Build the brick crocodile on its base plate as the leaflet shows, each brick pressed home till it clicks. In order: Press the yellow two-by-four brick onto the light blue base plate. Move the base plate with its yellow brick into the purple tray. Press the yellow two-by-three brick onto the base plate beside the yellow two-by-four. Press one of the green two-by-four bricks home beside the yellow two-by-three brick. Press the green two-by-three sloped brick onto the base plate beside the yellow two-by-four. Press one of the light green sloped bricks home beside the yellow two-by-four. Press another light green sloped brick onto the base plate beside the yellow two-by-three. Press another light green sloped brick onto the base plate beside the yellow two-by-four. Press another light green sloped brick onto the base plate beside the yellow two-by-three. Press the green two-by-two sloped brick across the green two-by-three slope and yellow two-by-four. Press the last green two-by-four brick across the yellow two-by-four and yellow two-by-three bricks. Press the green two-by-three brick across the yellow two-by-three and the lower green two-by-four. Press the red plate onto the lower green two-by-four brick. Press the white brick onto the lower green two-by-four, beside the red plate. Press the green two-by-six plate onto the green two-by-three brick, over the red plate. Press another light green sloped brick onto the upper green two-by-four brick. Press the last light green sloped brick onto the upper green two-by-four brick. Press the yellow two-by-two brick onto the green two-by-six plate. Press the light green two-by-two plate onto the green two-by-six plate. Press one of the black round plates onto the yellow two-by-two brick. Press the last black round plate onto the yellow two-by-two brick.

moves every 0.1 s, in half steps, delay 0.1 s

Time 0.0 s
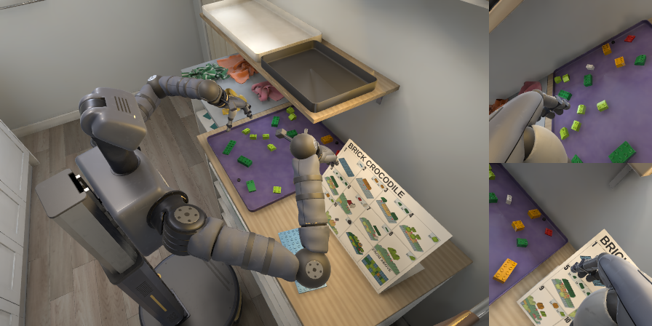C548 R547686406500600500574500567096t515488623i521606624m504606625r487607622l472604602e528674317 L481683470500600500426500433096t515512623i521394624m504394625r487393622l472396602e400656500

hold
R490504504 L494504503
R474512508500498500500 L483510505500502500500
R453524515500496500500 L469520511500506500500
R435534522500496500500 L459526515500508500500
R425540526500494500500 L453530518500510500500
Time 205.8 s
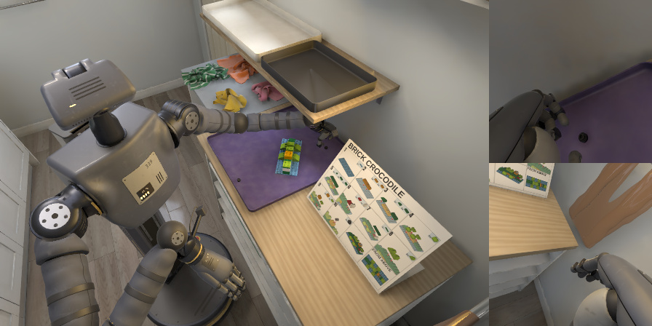C548 R471701322500600500592500460096t515488623i521606624m504606625r487607622l472604602e407672265 L579731486500600500422500438018t517477606i517432608m506457574r490460566l479461559e480693482

hold
Lt500501500i500502500
Lt501497500
hold
L500504500t500499500i500502499
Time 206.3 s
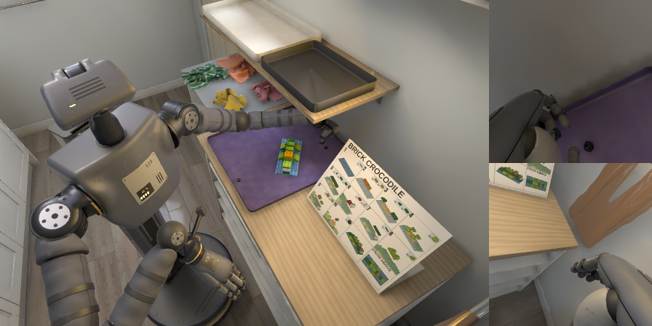C548 R471701322500600500592500460096t515488623i521606624m504606625r487607622l472604602e407673265 L580731486500600500421500439014t517475606i517433608m506457574r490460566l479461559e480692482

L497520500t500498500i500501500
L494538497i500502499
L494548497i500499500
L497548500
L500536500
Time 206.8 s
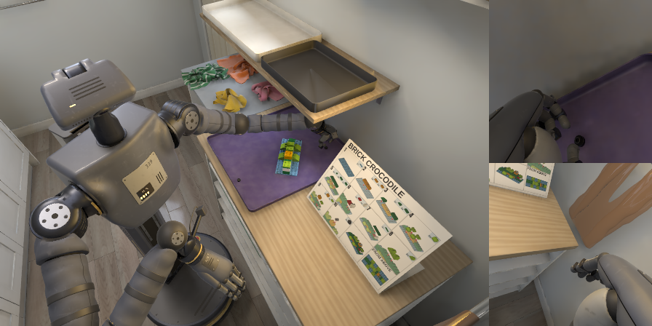C548 R471701322500600500592500460096t515488623i521606624m504606625r487607622l472604602e407673265 L579741486500600500421500439012t517472606i517434607m507457574r490460566l479461559e479696480

L500520500t500496500i500504500
L500510500
L500506500t500496500i500504500
Lt500497500i500504500
Li500504500
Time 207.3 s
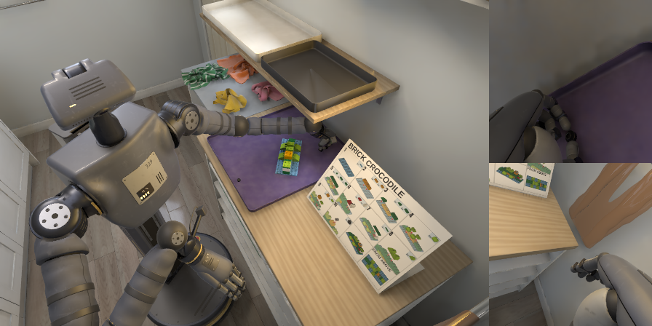C548 R471701322500600500592500460096t515488623i521606624m504606625r487607622l472604602e407673265 L579744486500600500421500439006t517469606i518438607m507457574r490460566l479461559e479696479

Lt500498500i500504500
Lt500502500i500501500
Lt501499499i501502499m500500499r500500499l500500499
Lt501496497i501504497m500500497r500500497l500500497
L500498500t501495497
L499478499t500494498i500506498m500500497r500500497e501490513
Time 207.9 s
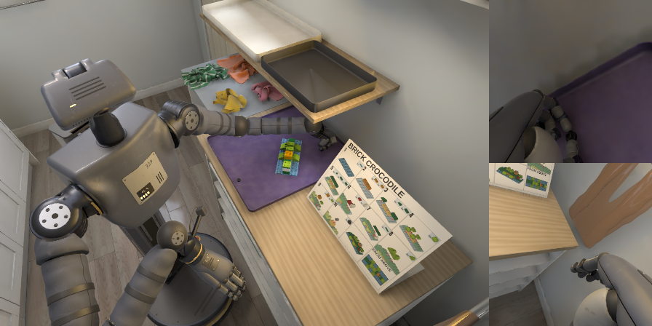C548 R471701322500600500592500460096t515488623i521606624m504606625r487607622l472604602e407673265 L579744486500600500421500439003t518467605i519441607m507457572r490460564l479460558e479696479

L499454499i501506498m500500497r500500497l501499498
L494428497500502500500m500500497l501499498
L485416493500504500500m500500497r500500497l501499498
L463422483500504500500t501494497m500500497r500499497l500500498
L442438473499504501500
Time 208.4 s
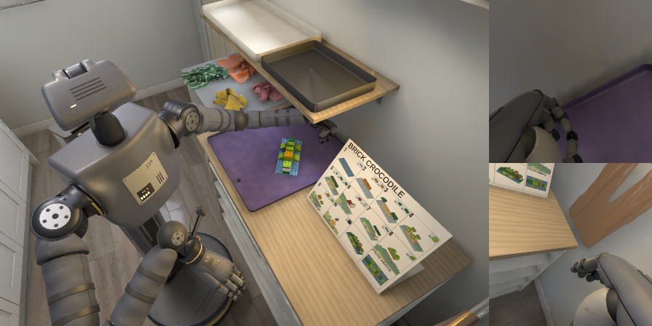C548 R471701322500600500592500460096t515488623i521606624m504606625r487607622l472604602e407673265 L577728485501600501420501440003t517467606i519441608m507456567r490460560l479459554e478693484

L425462464499506501500m500500497r500499497l500500498
L416484460
L411498458500504503500
L413500457500504503500m500499498r500499499l500499499
L413500457500504500500e439520506
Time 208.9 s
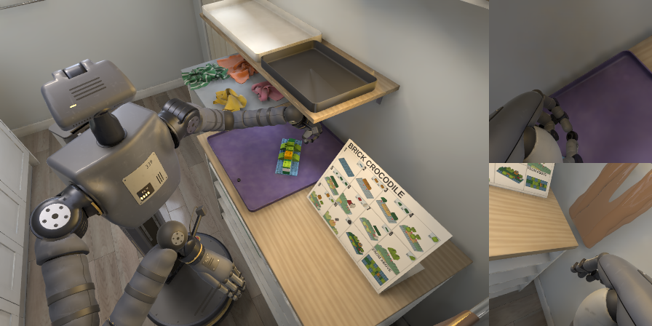C548 R471701322500600500592500460096t515488623i521606624m504606625r487607622l472604602e407673265 L554721474500600500417501444003t518467606i519441608m507456564r490459557l478459552e462698489

L411502458499504501500
L411504458500506503500
L416506460
L435512468499504501500
L458516480
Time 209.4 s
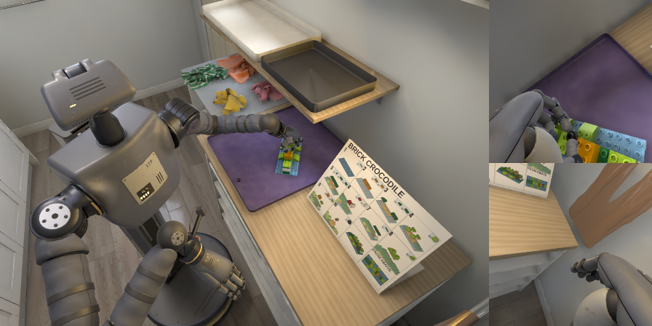C548 R471701322500600500592500460096t515488623i521606624m504606625r487607622l472604602e407673265 L532722463500600500415501447003t518467606i519441608m507455563r490458556l478458551e446702490

L479512490
hold
hold
hold
L500502500497500506500
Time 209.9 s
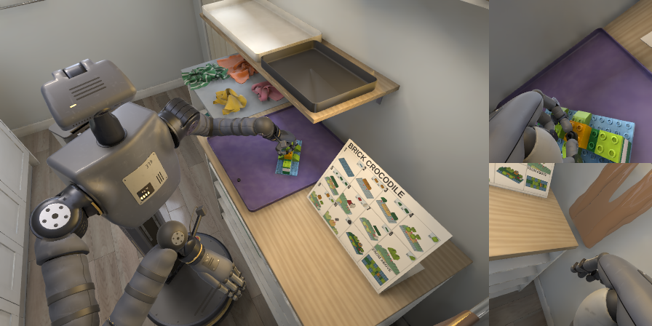C548 R471701322500600500592500460096t515488623i521606624m504606625r487607622l472604602e407673265 L530723462500600500415500448003t518467606i519441608m507455563r490458556l478458551e444703489

L499506499493500510500
L499506499494500508500
L500506500
L501504499
hold
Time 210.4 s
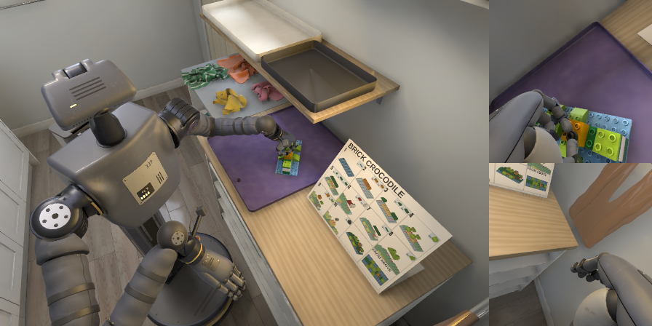C548 R471701322500600500592500460096t515488623i521606624m504606625r487607622l472604602e407673265 L529725462495600497415494448003t518467606i519441608m507455563r490458556l478458551e445703489

L500500500
L500500506
L497500503
L496500499
hold
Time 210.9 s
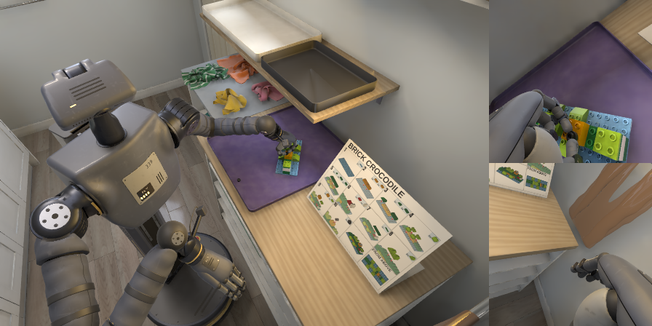C548 R471701322500600500592500460096t515488623i521606624m504606625r487607622l472604602e407673265 L529725462495600497415494448003t518467606i519441608m507455563r490458556l478458551e445703489

L501502499e500494506
L503506500
L500510500
L499514501
L499514501
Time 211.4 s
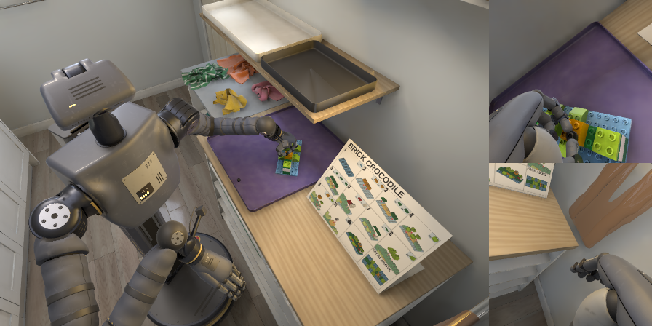C548 R471701322500600500592500460096t515488623i521606624m504606625r487607622l472604602e407672265 L529725462495600497415494448003t518467606i519441607m507455563r490458556l478458551e444703489

L500516500
L500518500
hold
hold
L500500500
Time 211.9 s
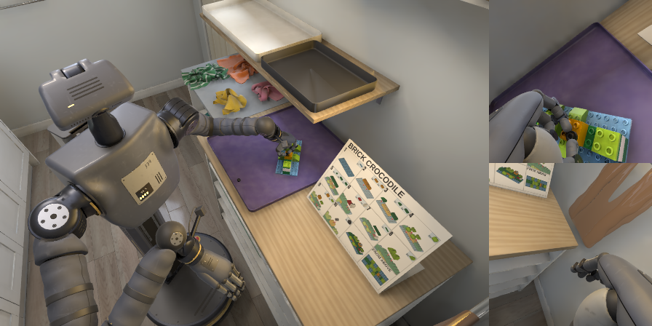C548 R470701322500600500592500460096t515488623i521606624m504606625r487607622l472604602e407673265 L529726462496600497415495448004t518467606i519441606m507455563r490458556l478458551e444703489

L499486501
L500484500
L499488499
hold
hold
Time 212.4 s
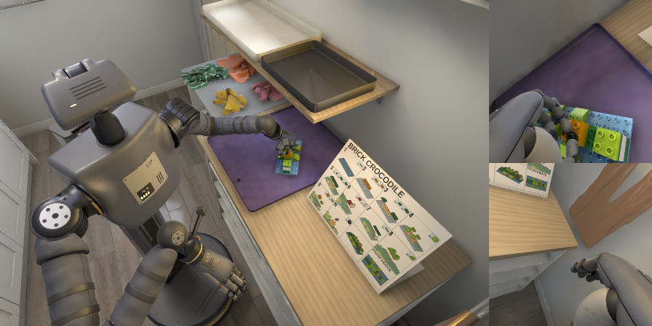C548 R471701322500600500592500460096t515488623i521606624m504606625r487607622l472604602e407672265 L529723462495600497415494448003t518467606i519441608m507455563r490458556l478458551e445703489

hold
hold
hold
hold
L500504500
L500510500
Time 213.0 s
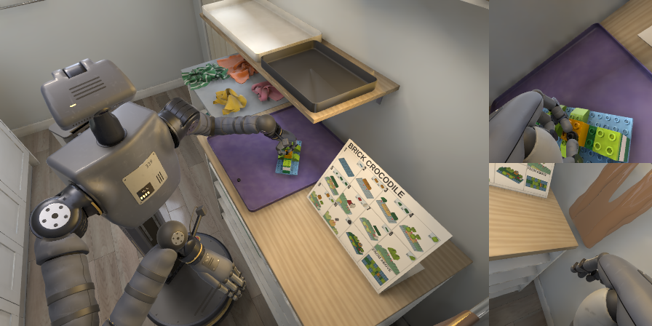C548 R471701322500600500592500460096t515488623i521606624m504606625r487607622l472604602e407672265 L529723462495600497415494448003t518467606i519441608m507455563r490458556l478458551e445703489

L500510500
L500506500t500495498i500504498r500499499
Lt500498499i500502499r500499500
Lt500501500i500499500r500501500
Lt500503500i500498500r500501500
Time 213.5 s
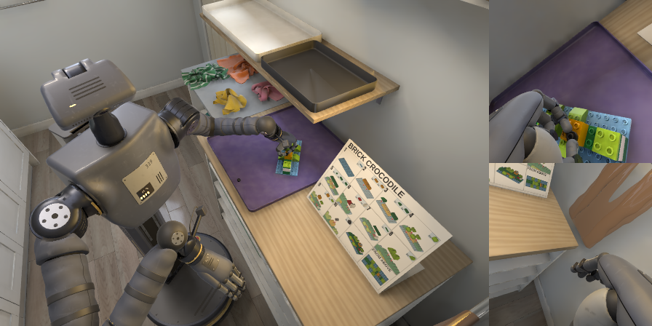C548 R471701322500600500592500460096t515488623i521606624m504606625r487607622l472604602e407672265 L529725462495600497415494448004t518467607i518441608m507455563r490457556l478458551e445703489

Lt500504501i500496500
Lt500504500i500495500
Lt500502500
hold
Li499498501
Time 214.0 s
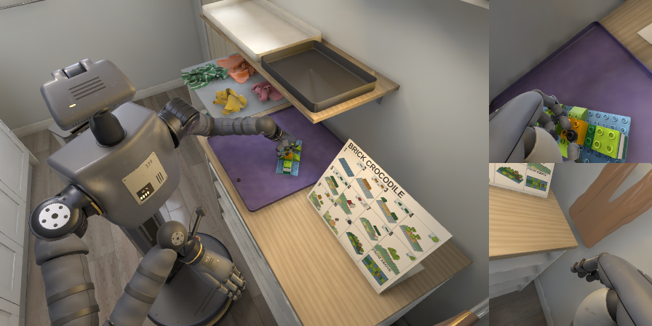C548 R471701322500600500592500460096t515488623i521606624m504606625r487607622l472604602e407672265 L529725462495600497415494448010t518471607i518436607m507455563r490458556l478458551e445703489

hold
L500498500499500501500
L501484501494500508500
L501468501490500515500
L489474491493500513500m500501504r500500503l500501502
L475492480m500501506r500501504l500501503
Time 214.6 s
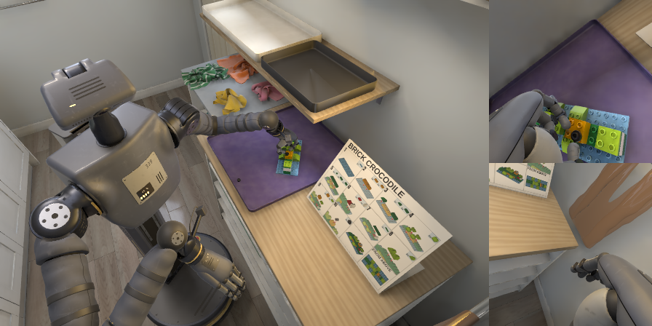C548 R471701322500600500592500460096t515488623i521606624m504606625r487607622l472604602e407672265 L528721461487599492416485448011t518471607i518435608m507456563r490458557l478459552e449702489

L478508483m500500506r499499505
L490514496m500500506r500501505l501502504
L500516500499500501500m500500506r500501505
L501516501l501501503
L500516500
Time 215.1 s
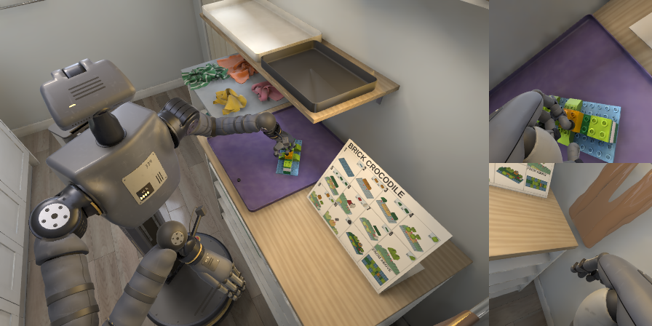C548 R471701322500600500592500460096t515488623i521606624m504606625r487607622l472604602e407672265 L526723459487599491416484448010t518471607i518436606m507457573r490460564l479461557e447703488

L499518499r500500501l500500502
L497518497r500500501
L497516500i499497504
L497508500
L497498500i499495505
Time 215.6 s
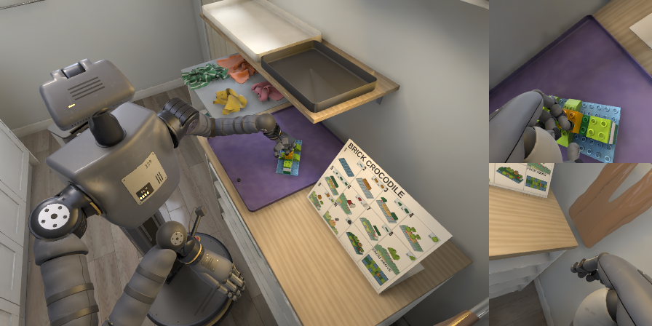C548 R471701322500600500592500460096t515488623i521606624m504606625r487607622l472604602e407673265 L526723459488599491416485448009t518471607i518437606m507456574r490460566l479461559e446704488

L497488500i499495505
L499482501i499495503e511490509
L500486500i500498501
L500492500i500502498
hold
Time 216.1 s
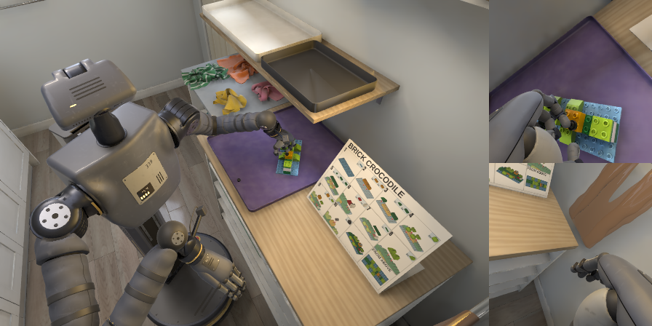C548 R471701322500600500592500460096t515488623i521606624m504606625r487607622l472604602e407673265 L525720459486599491416484448012t518472607i517433610m507456574r490460566l479461559e448702489

Li500502498
Ll500500501
R500490500e500490500 L500490500e500490500
R500474500e500474500 L500474500e500474500
R500458500e500460500 L500458500e501460501
R500450500e503454500 L500450500e503456500
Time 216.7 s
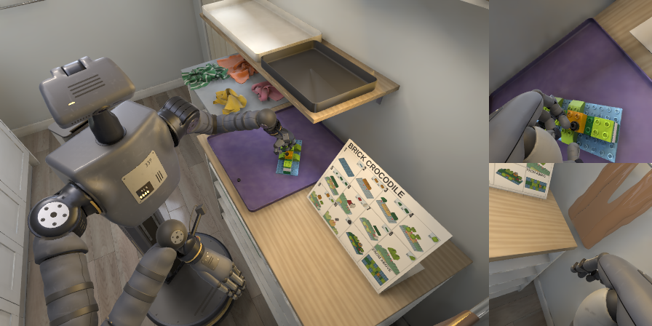C548 R471697322500600500592500460096t515488623i521606624m504606625r487607622l472604602e407668265 L525716459486599491416484448011t518471607i517435608m507456574r490460566l478461560e449697489

R500448500e503452500 L500448500e503456500
R500454500e500454500 L500456500e500456500
R500468500e496462501 L500468500e494458500
R499486501e496480501
hold
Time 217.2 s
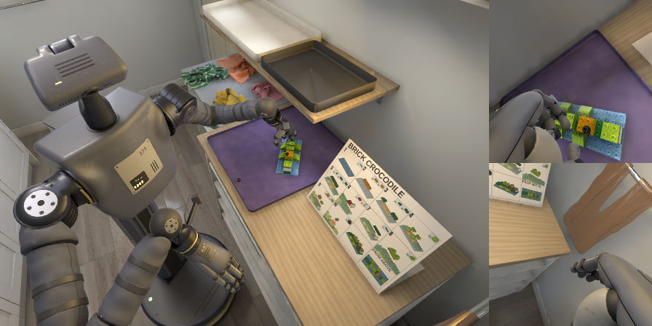C548 R471685322500600500592500460096t515488623i521606624m504606625r487607622l472604602e407657265 L525705459486599491416484448011t518471607i517435608m507456574r490460566l478461560e448687489

L500500500
R501498499
L500498500
L497500500501502499500t500501500i500499500
L487502496509514486500
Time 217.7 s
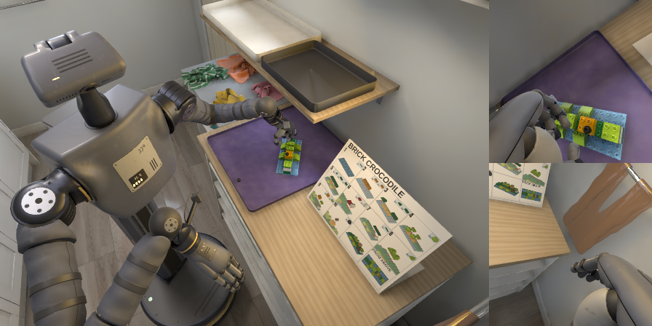C548 R471686322500600500592500460096t515488623i521606624m504606625r487607622l472604602e407657265 L525705459486599491416484448011t518471607i517434608m507456574r490460566l478461560e448687489

L473506490514530472500
L462508487510548476500
L455508485504562490500
L453510484500568497500
L455514485499570499500
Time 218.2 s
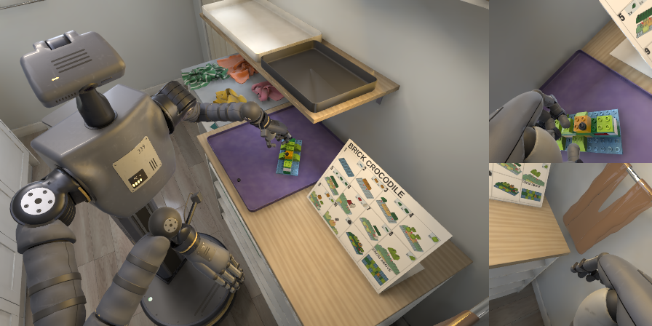C548 R471685322500600500592500460096t515488623i521606624m504606625r487607622l472604602e407657265 L517707456500600501401500485012t518472607i517434608m507456574r490460566l478461560e426681495

L453514487499570501500e435452525
L452512485499568501500e445476504
L453510484499568501500e453504484
L453510484500568500500e463518474
L453510484500570500500e476514481
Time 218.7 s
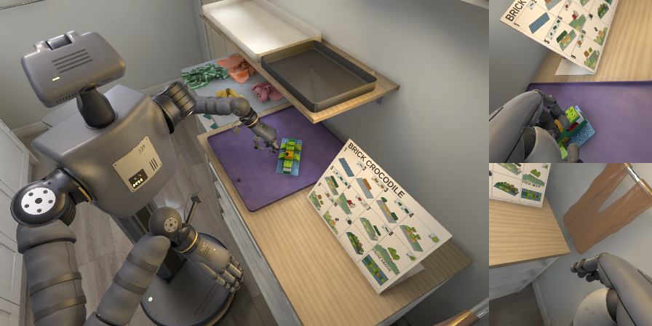C548 R471685322500600500592500460096t515488623i521606624m504606625r487607622l472604602e407657265 L505710452500600501412499547012t518472607i517434608m507456574r490460566l478461560e412677494

R500500500 L453510484499570501500e487512487
L452510485499568501500e496502496
L448510484499562501500e492510489
L431518478500540500500e461506474
L417530472500516500500e424488468
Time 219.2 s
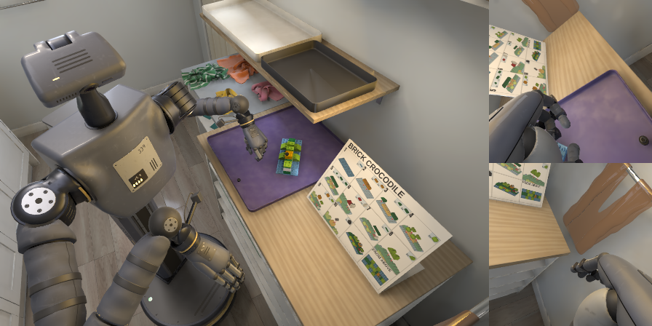C548 R471685322500600500592500460096t515488623i521606624m504606625r487607622l472604602e407657265 L491713448501600500453500588012t518472607i517434608m507456574r490460566l478461560e406679490

L422554475e420480467
L444574482e438492463
L469572491e465504467
L489556497e485508479
L499532499e499506490
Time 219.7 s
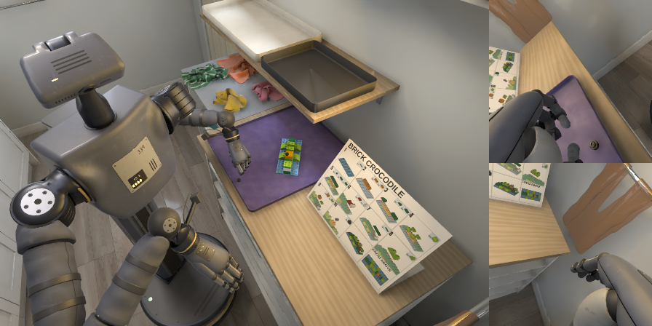C548 R471685322500600500592500460096t515488623i521606624m504606625r487607622l472604602e407657265 L476729443500600500456500590012t518472607i517434608m507456574r490460566l478461560e392678482

L500510500e501502496
hold
hold
L503518500
L506538500
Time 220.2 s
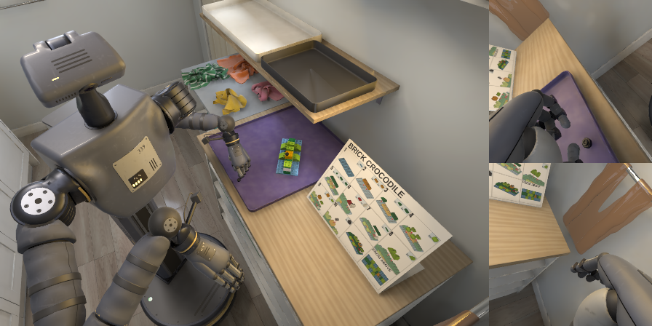C548 R471685322500600500592500460096t515488623i521606624m504606625r487607622l472604602e407657265 L476732443500600500456500590012t518472607i517434608m507456574r490460566l478461560e392678481

L504548499
L500546500
L500534500
L500518500t500496500i501505500
L500510500t500495500
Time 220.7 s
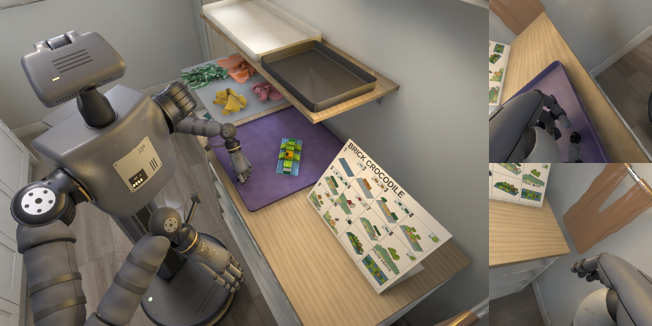C548 R471685322500600500592500460096t515488623i521606624m504606625r487607622l472604602e407657265 L477742443500600500456500590012t518472607i517434608m507456574r490460566l478461560e393681479

L500506500i501505500
L500504500i500505500
Lt500499500i500505500
Lt500503499i500501499
Lt500500498i500502498m500500499r500500499l501500499
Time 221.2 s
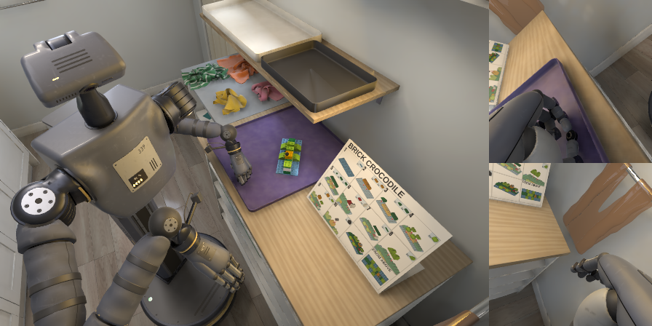C548 R471685322500600500592500460096t515488623i521606624m504606625r487607622l472604602e407657265 L477744442500600500456500590004t518468607i518441608m507456574r490460566l478461560e393681479

Lt501497497i501503497m500500497r500500497l501500497
Lt500495498i501505497
L500494500i501504498m500500497r500500497l501500497
L500474500t500496499i501506498m500500497r500500497l501499497
L501450499m500500497e498490510
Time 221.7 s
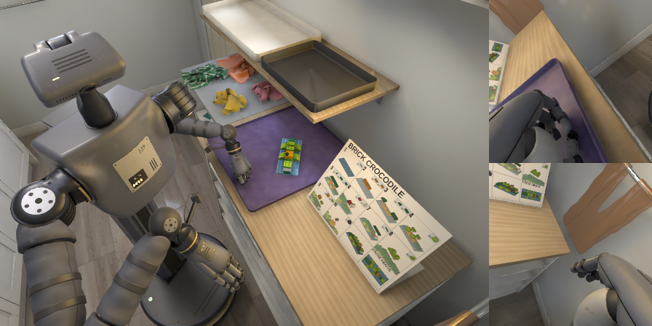C548 R471685322500600500592500460096t515488623i521606624m504606625r487607622l472604602e407657265 L477743443500600500456500590003t518467605i518441607m507456571r490460563l479461557e393681479

L511426492t500495498i501507498m500500497r500500497l500500498e510494516
L526412483m500500497r500500497l500500498e531500526
L550422471e565520529
L571444458m500500497r500499498l500499498e599540524
L587464454e620546517
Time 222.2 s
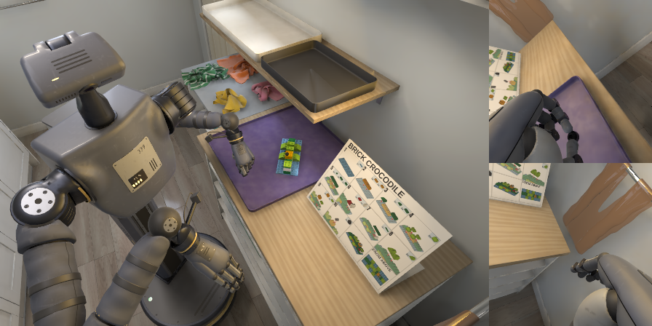C548 R471685322500600500592500460096t515488623i521606624m504606625r487607622l472604602e407657265 L483725439501600500456500590003t518467607i518442608m507456566r491460559l479461553e400681484

L594480458500498500500e623542505
L591490470500484500500m500499498r499499499l500499499e600536491
L584496482500468500500e571534475
L572498496500450500500
L562500509499436499500r500499499l500499499
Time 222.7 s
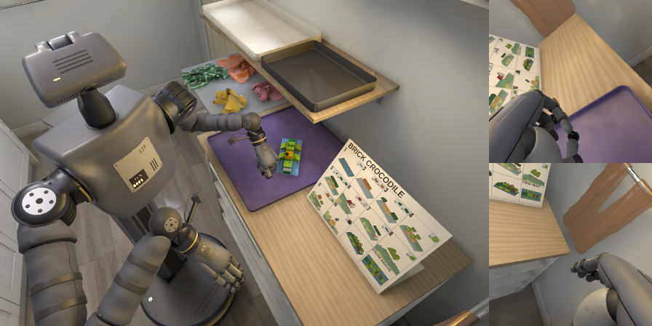C548 R471685322500600500592500460096t515488623i521606624m504606625r487607622l472604602e407657265 L508719430500600501442499582003t518467607i518442608m507455563r490459557l478459551e429694482

L555500522500430497500
L552500533501428499500
L546500541501428499500
L541500547501428499500e505532439
L535500553501428499500
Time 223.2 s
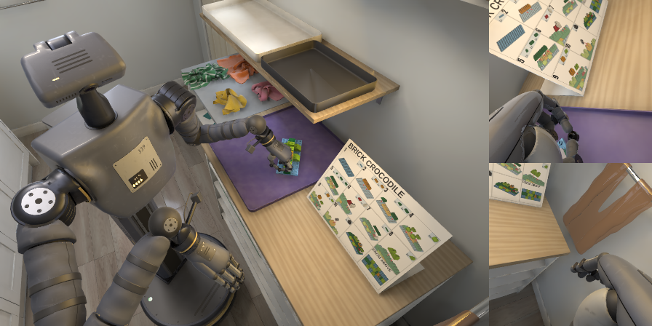C548 R471685322500600500592500460096t515488623i521606624m504606625r487607622l472604602e407657265 L523719438500600500405500530003t518467607i518442608m507455563r490458556l478458551e431703468

L532502555501428499500
L528502557501430499500
L526502558501430501500
L525506560501428501500e536510468
L522508557503430500500e537504486
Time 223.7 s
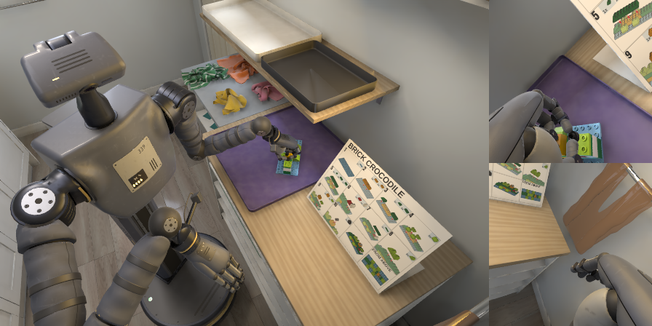C548 R471685322500600500592500460096t515488623i521606624m504606625r487607622l472604602e407657265 L531719452500600499406500466003t518467607i518442608m507455563r490458556l478458551e439708455

L515510544503444500500e530502488
L510510530501462499500
L506508514500480500500
hold
hold
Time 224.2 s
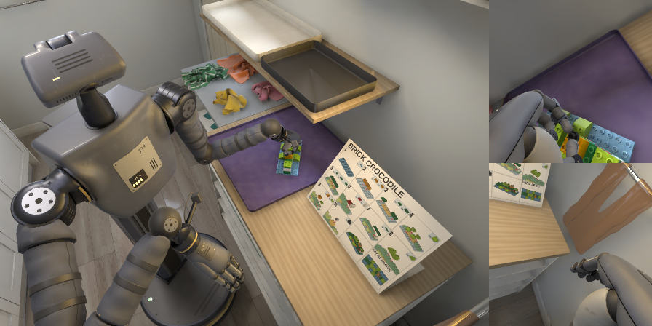C548 R471685322500600500592500460096t515488623i521606624m504606625r487607622l472604602e407657265 L535722461500600500425500434003t518467607i518442608m507455563r490458556l478458551e443708453

L497500500503500500500
hold
hold
L499504504497500506500
L499508507496500510500
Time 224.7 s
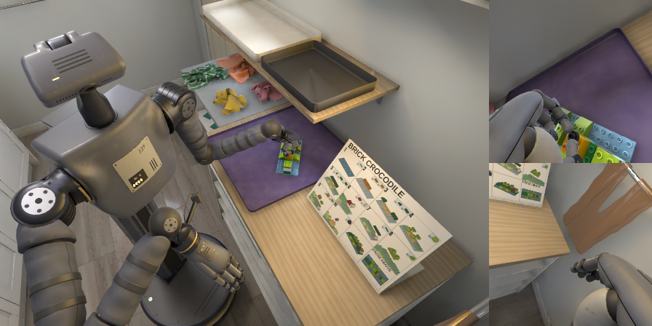C548 R471685322500600500592500460096t515488623i521606624m504606625r487607622l472604602e407657265 L534722461500600501426500433003t518467607i518442608m507455563r490458556l478458551e444708453

L499510507499500507500
L497512503
L497510500
L497506500
L499504499
